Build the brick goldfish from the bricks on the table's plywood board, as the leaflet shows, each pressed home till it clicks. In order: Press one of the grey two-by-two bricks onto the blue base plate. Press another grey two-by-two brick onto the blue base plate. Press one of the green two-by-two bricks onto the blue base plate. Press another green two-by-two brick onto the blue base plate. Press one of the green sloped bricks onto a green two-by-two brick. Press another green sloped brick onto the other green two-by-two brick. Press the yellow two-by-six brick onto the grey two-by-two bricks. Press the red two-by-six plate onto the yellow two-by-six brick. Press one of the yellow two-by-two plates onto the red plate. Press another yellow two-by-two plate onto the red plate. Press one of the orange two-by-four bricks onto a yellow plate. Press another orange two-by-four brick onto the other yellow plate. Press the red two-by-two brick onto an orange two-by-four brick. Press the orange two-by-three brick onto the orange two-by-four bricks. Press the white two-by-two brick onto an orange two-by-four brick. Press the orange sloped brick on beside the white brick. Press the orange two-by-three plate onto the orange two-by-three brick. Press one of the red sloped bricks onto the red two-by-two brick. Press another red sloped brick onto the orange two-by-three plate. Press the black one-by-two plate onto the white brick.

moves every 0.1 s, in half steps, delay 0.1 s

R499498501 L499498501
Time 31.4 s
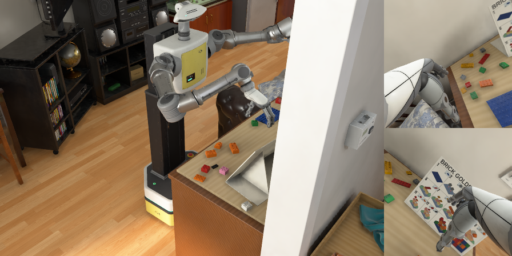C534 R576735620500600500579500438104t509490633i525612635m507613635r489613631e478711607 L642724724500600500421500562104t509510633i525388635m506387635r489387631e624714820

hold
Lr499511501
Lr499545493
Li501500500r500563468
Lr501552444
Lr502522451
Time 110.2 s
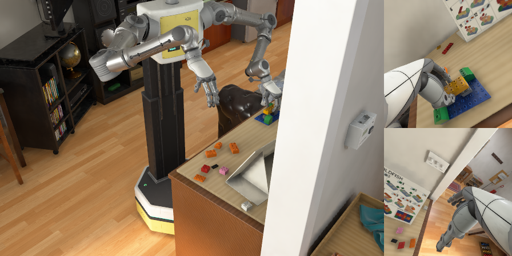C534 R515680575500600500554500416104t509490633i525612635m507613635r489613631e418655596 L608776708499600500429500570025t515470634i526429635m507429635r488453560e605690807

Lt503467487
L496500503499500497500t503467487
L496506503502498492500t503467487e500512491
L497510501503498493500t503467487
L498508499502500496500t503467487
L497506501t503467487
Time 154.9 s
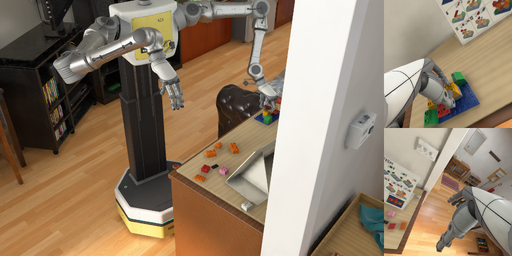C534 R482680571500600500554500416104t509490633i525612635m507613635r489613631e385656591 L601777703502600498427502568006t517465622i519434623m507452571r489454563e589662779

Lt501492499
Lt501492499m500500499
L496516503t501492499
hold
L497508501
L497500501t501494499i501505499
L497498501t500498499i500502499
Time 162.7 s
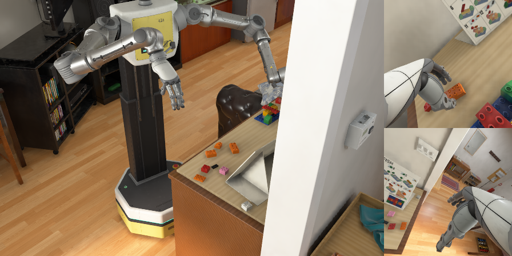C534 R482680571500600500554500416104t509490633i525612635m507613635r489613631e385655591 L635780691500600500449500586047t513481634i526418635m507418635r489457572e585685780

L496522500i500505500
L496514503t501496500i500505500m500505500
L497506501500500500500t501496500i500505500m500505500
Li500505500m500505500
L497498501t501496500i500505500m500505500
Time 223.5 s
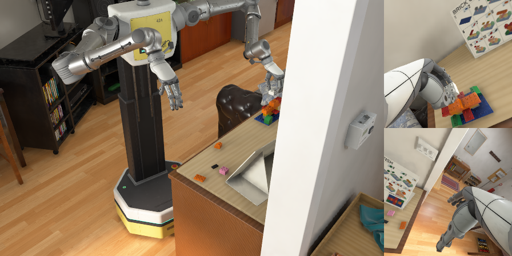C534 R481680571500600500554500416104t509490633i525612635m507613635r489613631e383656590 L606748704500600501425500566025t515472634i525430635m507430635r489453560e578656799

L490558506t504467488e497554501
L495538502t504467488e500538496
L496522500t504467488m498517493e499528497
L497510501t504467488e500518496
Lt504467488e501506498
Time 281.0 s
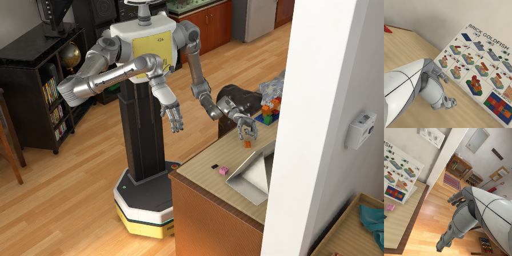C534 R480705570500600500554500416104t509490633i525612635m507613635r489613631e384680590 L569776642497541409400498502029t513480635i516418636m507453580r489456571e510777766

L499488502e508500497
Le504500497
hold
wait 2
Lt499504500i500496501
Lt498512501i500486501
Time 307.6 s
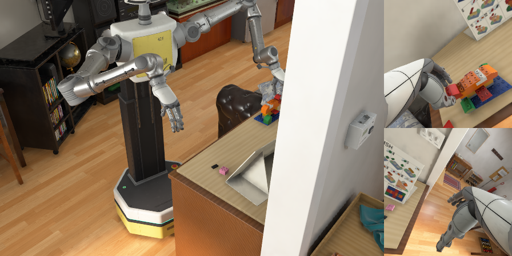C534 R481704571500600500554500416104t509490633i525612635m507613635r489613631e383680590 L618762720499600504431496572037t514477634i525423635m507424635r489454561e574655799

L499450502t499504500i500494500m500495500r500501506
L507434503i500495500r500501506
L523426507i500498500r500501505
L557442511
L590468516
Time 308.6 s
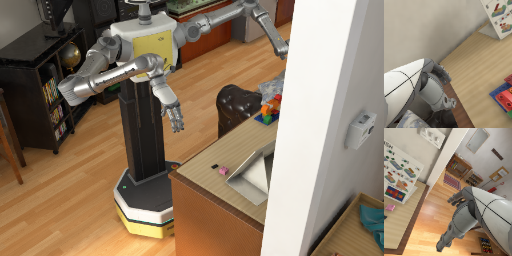C534 R481705571500600500554500416104t509490633i525612635m507613635r489613631e383680590 L651754724498600504436496577047t513481634i525418635m507418635r489456571e577660796

L510562502499554497500
L478548514499560497500
L461534521498562499500
L445518536498562499500
L432504550497560501500
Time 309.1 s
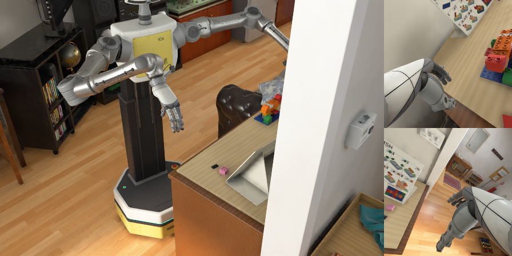C534 R481704570500600500554500416104t509490633i525612635m507613635r489613631e383680590 L649768726501600502483498598047t513481634i525418635m507418635r489456571e582677792

L421490564499556502500
L418484572501552503500
L422492572501548503500
L433508563500542504500
L455526543500530504500
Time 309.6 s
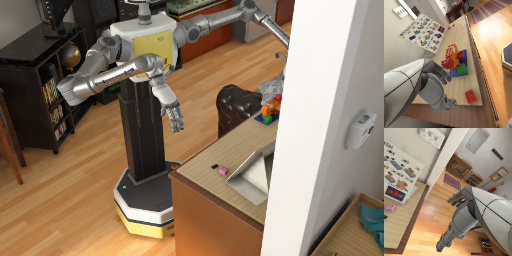C534 R481704571500600500554500416104t509490633i525612635m507613635r489613631e383680590 L630767743502600500531499595047t513481634i525418635m507418635r489456571e577669799

L478540523501518503500
L489536510503508504500
L494522504
L495510502
L496502500e506506492
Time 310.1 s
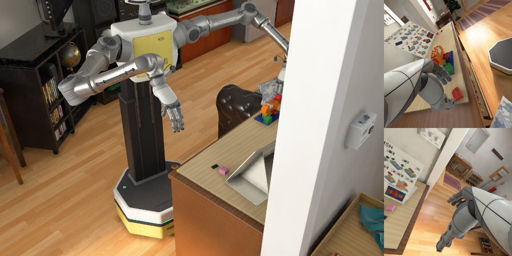C534 R481705571500600500554500416104t509490633i525612635m507613635r489613631e383680590 L626775748500600500542500591047t513481634i525418635m507418635r489456571e577674801

L497498501
hold
hold
hold
L497510501
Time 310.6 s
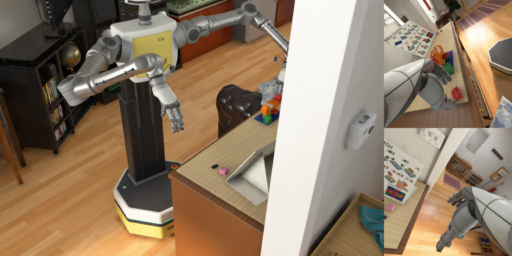C534 R481705570500600500554500416104t509490633i525612635m507613635r489613631e383680590 L626776748500600500542500591047t513481634i525418635m507418635r489456571e577674800

L496524498498498499500
L496532498
L498532499t500497500i500501500m500502500
L498528499t501494500i500504500m500505500
L497522501i500505500
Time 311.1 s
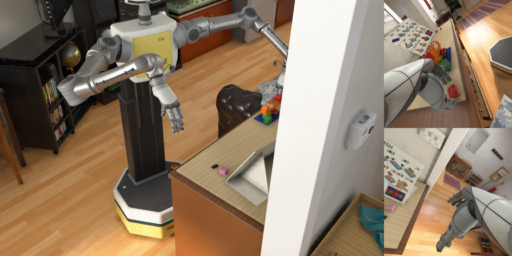C534 R481705571500600500554500416104t509490633i525612635m507613635r489613631e383680590 L626783747500600500541501591044t514479634i525418635m507419635r489456571e578680800

L496514500t501495500i500504500m500505500
L497506501t501496500i500504500m500505500
Lt501496500i500504500m500505500
Lt501496500i500504500m500505500
Lt500501500i500504500m500501500
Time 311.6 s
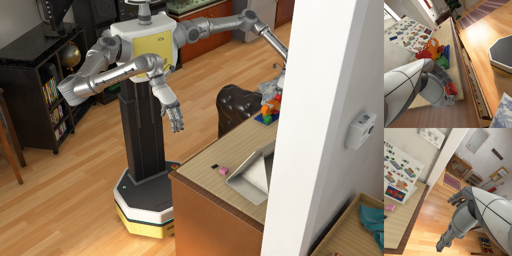C534 R481705571500600500554500416104t509490633i525612635m507613635r489613631e383680590 L626786747500600500541500591030t515473634i525426635m507427636r489456571e578684800

Li500504500
Lt500498499i500499500m499502499
L497490501t502483496i499504498m499508497r500500499
L497480501t503471491i499510497m499513495r500500497
L498464499501496498500t504465487i498517495m499517493
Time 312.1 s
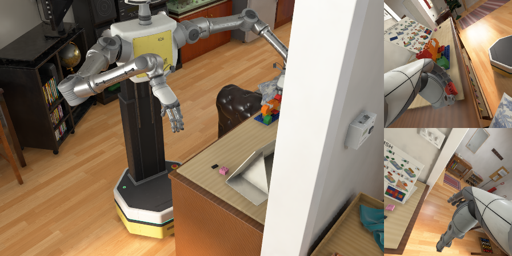C534 R481705571500600500554500416104t509490633i525612635m507613635r489613631e383680590 L626785747500600500541500591027t515471634i525427635m507428635r489456570e578683800

L501450494500490500500t503467487r500500497
L511438481500482500500t503468488m500518493r500500497
L524436463500474500500t503468488r500500497
L540444439500464500500t503468488r500500497
L553456421500456500500t503467487r500499497
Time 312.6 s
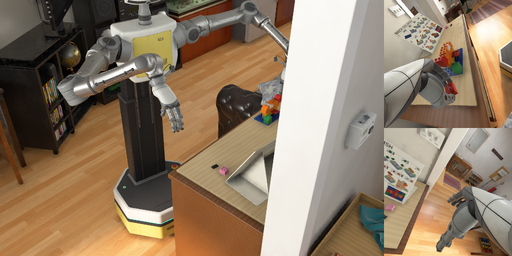C534 R481704571500600500554500416104t509490633i525612635m507613635r489613631e383680590 L630771741500600500525500597025t515470634i526428635m508428635r489456565e577673800

L557462412498452499500t503467487r500499497
L553460410498450499500t503467487e516506470
L546452411498448499500t503467487r500499498e515492467
L538446414499446497500t503467487e514490471
L520446421499444497500t503467487r499499499
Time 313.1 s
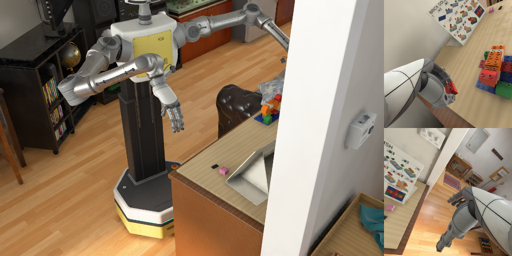C534 R481705570500600500554500416104t509490633i525612635m507613635r489613631e383680590 L645760717498600500479499598025t515470634i526428635m508428635r489455561e581673793

L500448429499446497500t503467487r499499499
L466452451499450497500t503467487
L431460472499454497500t503467487
L403474494497462496500t503467487
L382488515496474498500t503467487
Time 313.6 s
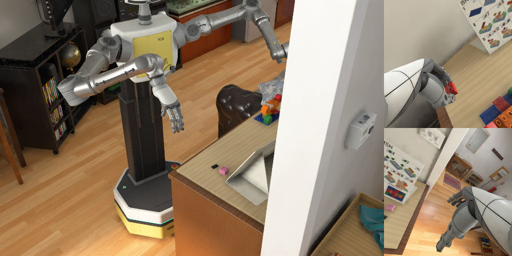C534 R481705570500600500554500416104t509490633i525612635m507613635r489613631e383680590 L638748704499600500437499577025t515470634i526428635m508428635r488454560e580665793

L376506528498484499500t503467487
L385522532t503467487
R498500499 L412534527t503467487m498518492
L447544519t503467487
L474542512t503467487
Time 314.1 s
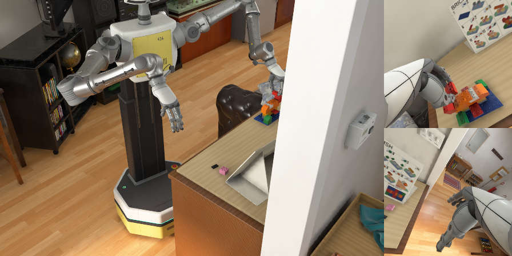C534 R480705570500600500554500416104t509490633i525612635m507613635r489613631e383680590 L611752710501600499429501570025t515470634i526428635m507428635r488454560e573652799

L490532506t503467487
L496518505t503467487
L496508505499500502500t503467487
Lt503467487
L496498500t503467487
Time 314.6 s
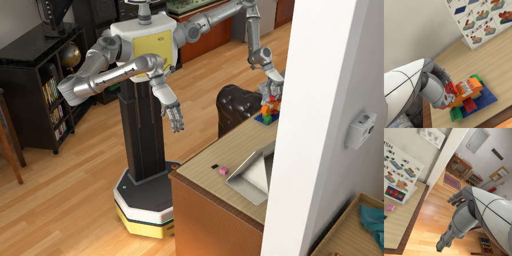C534 R481705570500600500554500416104t509490633i525612635m507613635r489613631e383680590 L609759711499600499429500570025t515470634i525428635m507428635r488454560e574656799

Lt503467487
Lt503467487
Lt502467487
L496498503t502467487
Lt502467487
L496500503501502498500t502467487
L496504505501504498500t502467487
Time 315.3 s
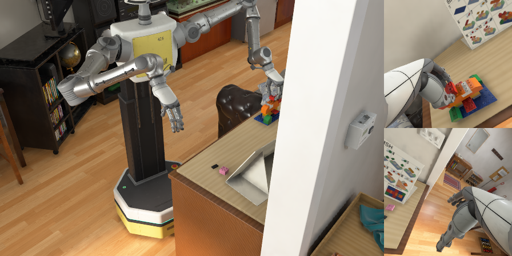C534 R481705570500600500554500416104t509490633i525612635m507613635r489613631e383680590 L609759711499600499429500571025t515470634i525428635m507428635r488454560e574656799

L496508505499504497500t502467488
L496508503t502467488
L497506501t502467487
L497504501t502467487
L497504501t502467487
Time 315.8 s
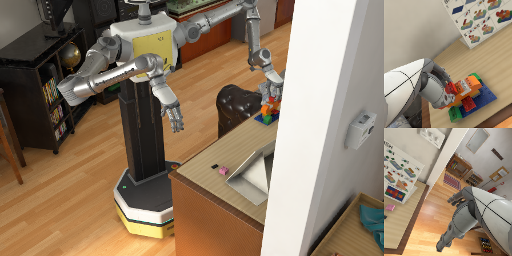C534 R481705570500600500554500416104t509490633i525612635m507613635r489613631e383680590 L609761711500600499431501572025t515470634i525428635m507429635r488454560e575658799

L496506503t502467487
L496508503t502467487
L496512503t502467488
L496516503t502467488
L496518503t502467488
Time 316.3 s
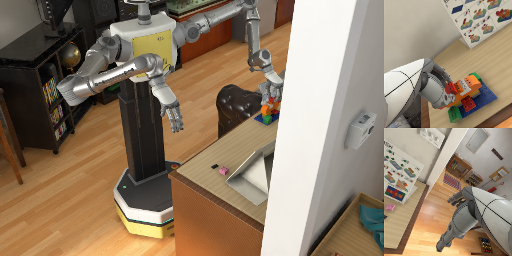C534 R480705570500600500554500416104t509490633i525612635m507613635r489613631e383680590 L609763711501600499431502572025t515470634i525428635m507429635r488454560e575659799

L496516503t502467487
Lt504467487m499517493
Lt504467487
Lt504467487
Lt504467487
L496510503t501482495i499508498m500509497
L496502503t500500501i500501500m500501500
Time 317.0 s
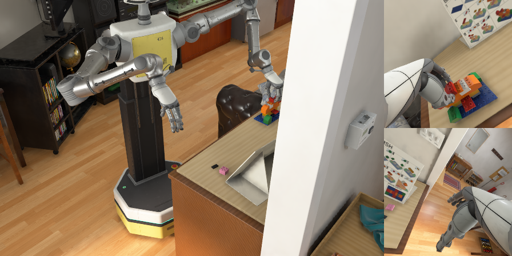C534 R480705570500600500554500416104t509490633i525612635m507613635r489613631e383680590 L609763711501600499431502572025t515470634i525428635m506429635r488454560e575660799

L496498503t500501500i500499500m500499500
L496496503
L496494503
L495492502
L495488502t500502500i500496500m500497500
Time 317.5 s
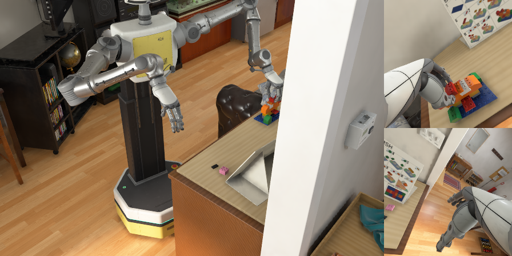C534 R481705570500600500554500416104t509490633i525612635m507613635r489613631e383680590 L609762711500600499431501572030t515473634i525426635m506427635r488454560e575659799

L497482501t499507500i500491500m500492500r500502504
L496474498t499508500r500501505
L493462492t499504500i500497500m500496500r501501506
L488460488500502500500i500501500r501501506
L487470485500504500500r500501505
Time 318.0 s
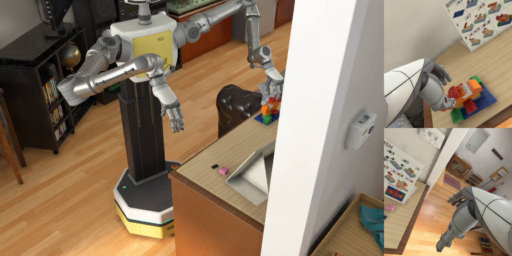C534 R481705570500600500554500416104t509490633i525612635m507613635r489613631e383680590 L608756710500600499431501572044t514480634i525419635m506419635r489455566e574654799

L490482489r500501504
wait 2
L497498501
hold
Li500498501m500501500
Lt499507501i499491502m500510496
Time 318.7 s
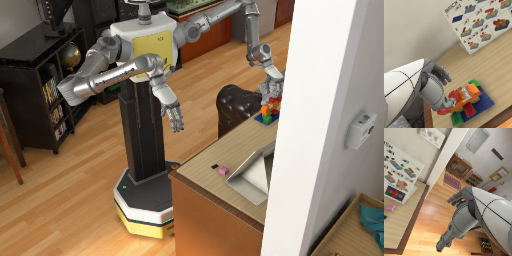C534 R481705570500600500554500416104t509490633i525612635m507613635r489613631e383680590 L607753707500600499432501573043t514479634i525420635m506419635r489457571e573653799

Lt497518502i495482502m499526478
Lt496523500i494475499m500531456
Lt497523498i494479497m501521457
Li495488497m501506475
Lm501502491
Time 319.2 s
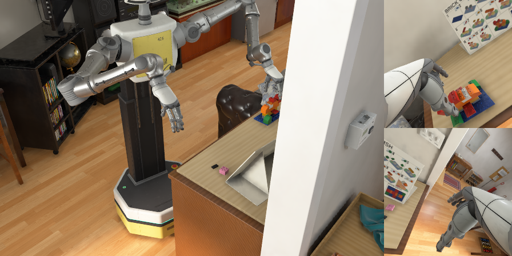C534 R481705570500600500554500416104t509490633i525612635m507613635r489613631e383680590 L607753707500600499432501573064t510503635i519392636m506453593r489457571e573653799

Lm500500495
Lm500499496
Lm500499497
hold
Lt501496501i500506501
L494498495500502500500t501493501i500509501
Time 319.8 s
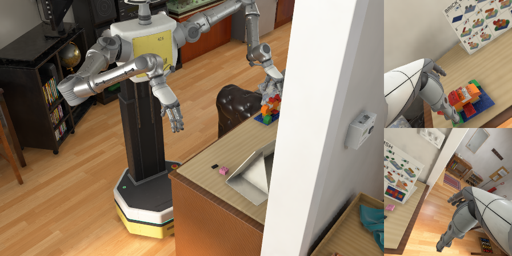C534 R481705570500600500554500416104t509490633i525612635m507613635r489613631e383680590 L607753707500600499432501573073t509510633i516388634m507453580r489457571e573653799

L488500488500504500500t501490501i500511501
L478500476501510498500t502490500i500510500
L468502465501518498500t502490500i500510498
L459504452500526500500t502491497i500510494
L449506439500530500500t502491493i500510491
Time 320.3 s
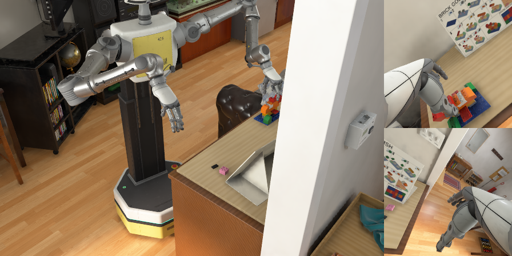C534 R481705570500600500554500416104t509490633i525612635m507613635r489613631e383680590 L603753702501600499438501578051t511496634i516405635m507453580r489457571e575657798

L439506423500534500500t502491491i500509491
L429508411500540500500t502491491i500504495e536576453
L427508406500542500500t501496495i500504497
L425508405500544500500t501498497i501504499
L424508404500544500500t500499499
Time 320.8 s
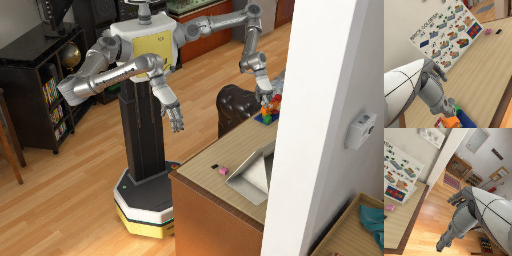C534 R481705570500600500554500416104t509490633i525612635m507613635r489613631e383680590 L587756681500600500468500595030t514482623i516418624m507453580r489457571e583675788

L425508405499544502500t500498500i500501500
L424508404497544501500t501497500
L424508404498544499500t500499501i500502500
L425510405500544500500t500495500i501507498m500500498r500500499
L425508405500544500500t500499500i500499500m500499500r500500501
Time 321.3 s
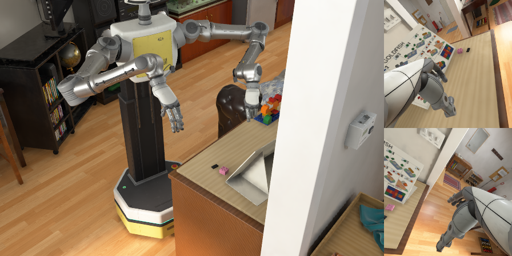C534 R481705570500600500554500416104t509490633i525612635m507613635r489613631e383680590 L567759654500600500510500600026t515480622i517421623m507453580r489457571e590691764

L425508405498544499500t500497499i500501500m499500500r500500501e497520379
L425508405498542499500t500501500i499496501m500500501e490510376
L425508405500542500500e480512373
L424508404499542502500t500501500
L425510405497540501500
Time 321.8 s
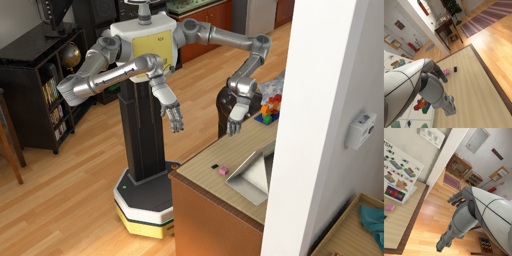C534 R481705570500600500554500416104t509490633i525612635m507613635r489613631e383679590 L547763627500600501550499587024t515478622i517421623m507453580r489457572e588697730

L427512406498538499500
L434524416498534499500
L443536429498526499500
L464544459498514499500
L485546484
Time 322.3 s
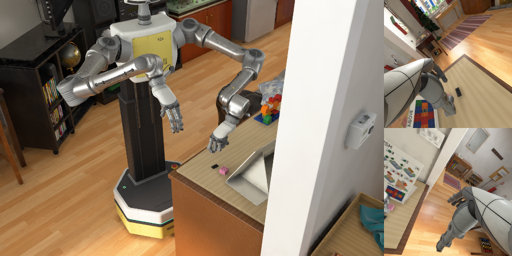C534 R480705570500600500554500416104t509490633i525612635m507613635r489613631e383679590 L529768605499600501574500567025t515478622i517421623m507453580r489457572e574702700

L498538499
L501524503
L502512505
L500504504
hold
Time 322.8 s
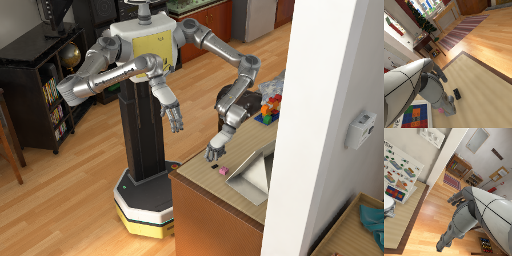C534 R480705570500600500554500416104t509490633i525612635m507613635r489613631e383679590 L526778600500600500577500564025t515478622i517421623m507453580r489457572e571708697

L499500502
hold
hold
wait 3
L502498505
hold
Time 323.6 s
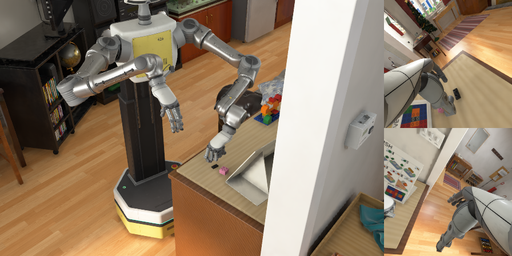C534 R480705570500600500554500416104t509490633i525612635m507613635r489613631e383679590 L526779600500600500577500564025t515478622i517421623m507453580r489457572e570708697

hold
hold
L501508503500502500500e494500493
L500520504498504499500
L500530504
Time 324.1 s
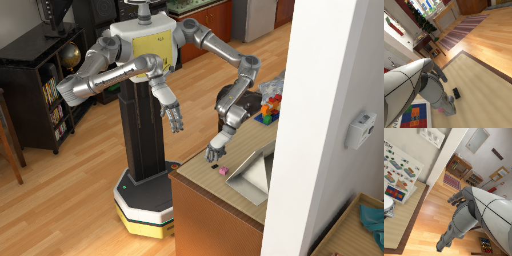C534 R480705570500600500554500416104t509490633i525612635m507613635r489613631e383679590 L526779601500600500577500564025t515478622i517421623m507453580r489457572e571708697

L500534504
L500530504
L500524504
L501514503
L499506502
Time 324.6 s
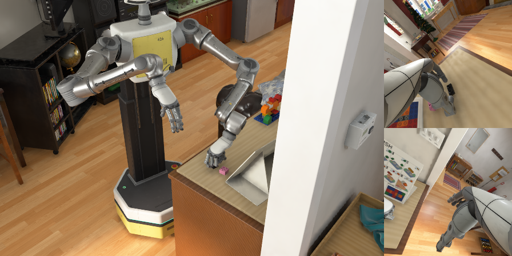C534 R480705570500600500554500416104t509490633i525612635m507613635r489613631e383679590 L527788601500600500578500563025t515478622i517421623m507453580r489457572e569713697

L499502502
hold
hold
Lt500498500i500502500
Lt501495500i501505500
hold
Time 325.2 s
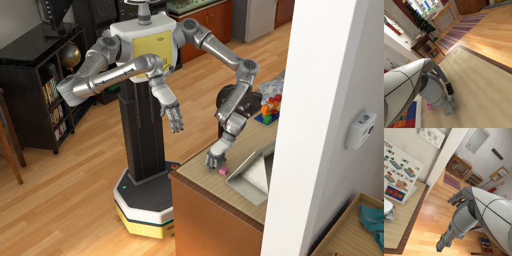C534 R480705570500600500554500416104t509490633i525612635m507613635r489613631e383679590 L527789601500600500578500563023t515477622i517422623m507453580r489457572e568713697

Lt501495500i501505500
Lt501496500i501505500
Lt501496500i500505500
Lt501496500i500505500
Lt500501500i499500500
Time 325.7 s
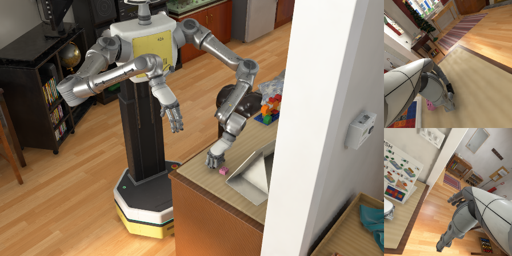C534 R480705570500600500554500416104t509490633i525612635m507613635r489613631e383679590 L527789601500600500578500563013t516470622i518430624m507453580r489457572e568713697

Lt500497499i500503499m500500499r500500499
Lt500494498i501506497m500500497r500500497
Lt500495499i501505498m500500496
Lt500494499i501506498r500500497
Lt500493498m500500497r500500497
Lt501492498i501507497m500500497r500500497
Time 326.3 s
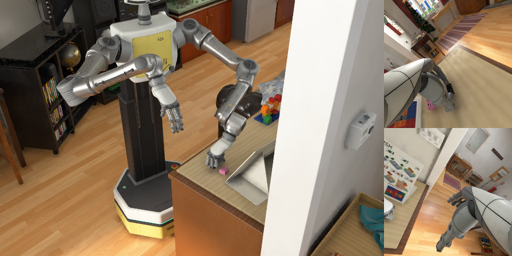C534 R480705570500600500554500416104t509490633i525612635m507613635r489613631e383679590 L527789601500600500578500563013t516471622i518430624m507453576r489456568e568713697

Lt501492498m500500497r500500497
Lt501492498m500500497r500499497
L498492504
L500482504t501492498m500500497r500499497
L502466505
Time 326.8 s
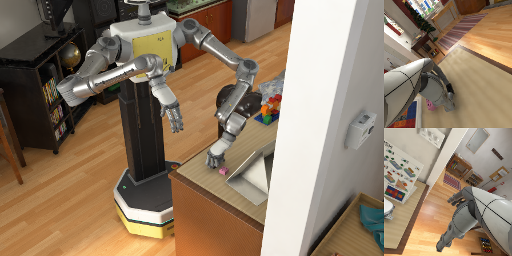C534 R480705570500600500554500416104t509490633i525612635m507613635r489613631e383679590 L527788601500600500578500563013t516470622i518430624m507453572r489456564e568713697

L506452510t501492498m500499497r500499498
L517444526500490500500
L528442544502478501500e542462546
L543444563502470501500t501492498r500499499
L555448577500464500500
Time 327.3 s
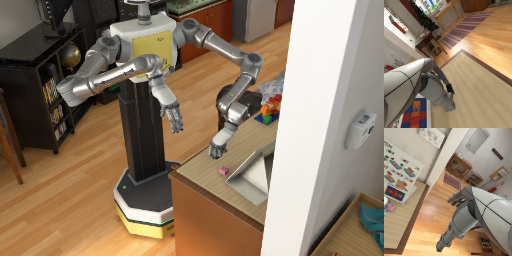C534 R480705570500600500554500416104t509490633i525612635m507613635r489613631e383679590 L530776606501600500572500569013t516470622i518430624m507452568r489454561e576706704

L563456587500460500500
L565460592499458502500
L565462592501456503500
L565466592502454501500
L567468593502454501500
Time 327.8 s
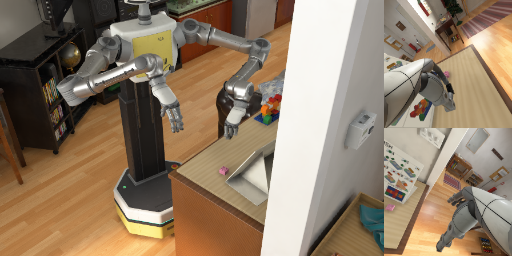C534 R481705570500600500554500416104t509490633i525612635m507613635r489613631e383679590 L547764628500600499542501591013t516470622i518430624m507452568r489454560e588699733

L565470592502456501500
L567472591500454500500
L567472591501454498500
L567474593503454499500
L567476593502454501500
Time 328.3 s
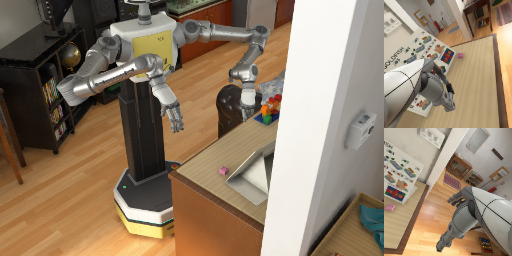C534 R481705570500600500554500416104t509490633i525612635m507613635r489613631e383680590 L565755653500600499499501600013t516470622i518430624m507452568r489454560e590692764

L568478594502454501500e480440585
L568478594503456499500e478428576
L566480595501456498500
L566482595501456498500
L568486596502456501500
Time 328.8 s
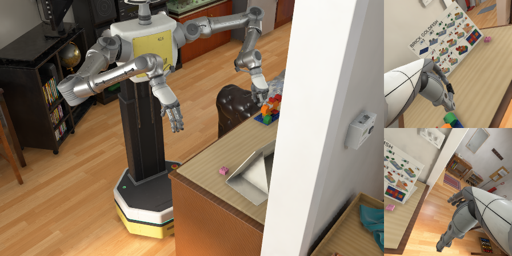C534 R481705570500600500554500416104t509490633i525612635m507613635r489613631e383680590 L584749679500600499458501591013t516470622i518430624m507452568r489454560e583673787

L567492593502458501500
L560510584501464498500
L547528569501474498500
L528540544500486500500
L511544519
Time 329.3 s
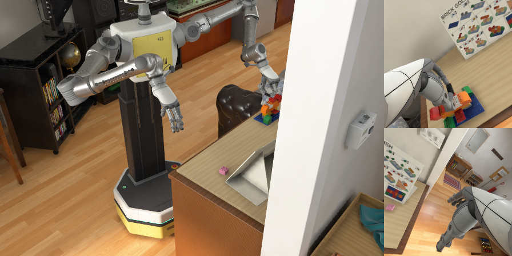C534 R481705570500600500554500416104t509490633i525612635m507613635r489613631e383680590 L601751702500600500429500571013t516470622i518430624m507452568r489454560e575656797

L502536505
L498522504501500498500
L495510502
hold
L497498501
